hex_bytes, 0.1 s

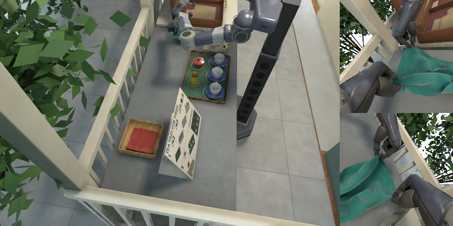R 57 1146 1713, -4 100 6, -86 0 -51, 0, tips 15 39 125, 16 52 126, 6 44 67, -10 41 60, -21 40 54. L 38 1147 1556, 7 100 4, 62 -1 -78, 0, tips 15 -40 124, 16 -54 125, 7 -45 63, -10 -43 56, -22 -42 51. Base. Camera 1270, 0 82 57, 100 0 0

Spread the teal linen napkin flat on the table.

80F80C7CD7E97F681EFFF8008008008008008008008008008008008008008008007EB80B7C980E7EA801FFC800800800800800800800800800800800800800800800800800800
